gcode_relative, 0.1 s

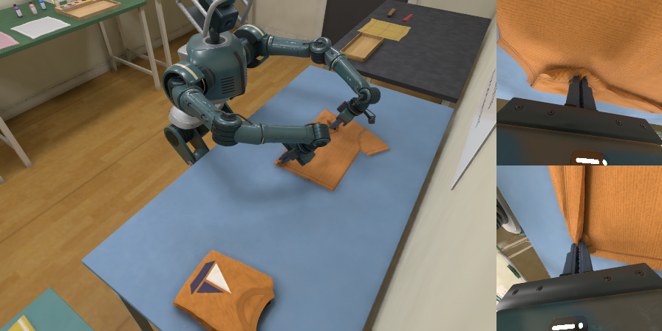R 442 -145 825, -58 0 -82, 82 -1 -58, 3. L 515 151 825, -50 1 -87, -1 -100 0, 4. Base. Camera 823 -934 1643, -40 59 -70, 83 56 0

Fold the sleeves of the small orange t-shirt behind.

T1 G91 G1 X0.0 Y0.0 Z0.0 A0.0 B0.0 C0.0 S0.1
T2 G91 G1 X-3.0 Y0.4 Z3.8 A0.1 B-0.5 C0.0 S0.0
